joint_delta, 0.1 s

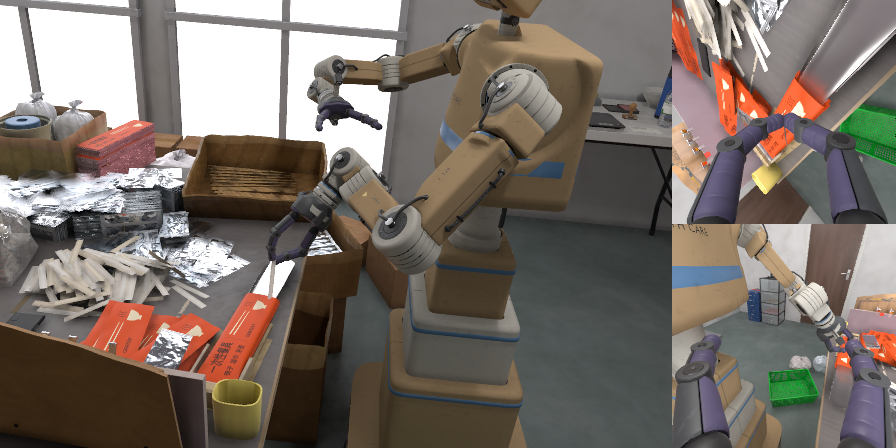R joints 54 41 -53 89 -65 53 121, 330 -92 288, -35 93 -7, 93 36 0, 126, tips 0 -74 146, 0 74 147. L joints 40 29 -72 112 13 -105 79, 445 239 108, 57 37 -74, -67 -32 -67, 0, tips 0 6 145, 0 -6 146. Torso joints 502. Camera 291 1253 725, 3 -89 -46, -99 -7 7

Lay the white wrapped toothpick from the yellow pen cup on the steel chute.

L518415469416460480467501t500489495i500517491
